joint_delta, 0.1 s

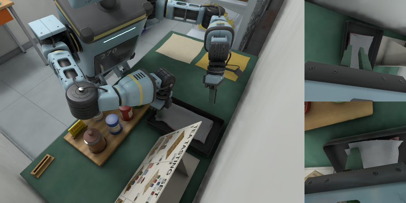R joints 117 13 -100 96 83 -89 68, 474 -37 22, 5 -17 -98, -28 95 -17, 0. L joints 113 39 -82 95 79 -65 -107, 621 135 115, 36 -35 -86, 21 -87 44, 18. Torso joints 372. Base. Camera 833 -352 729, -49 38 -78, 65 76 -4

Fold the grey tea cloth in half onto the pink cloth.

R499504499497499501494500 L500500500499500500500500
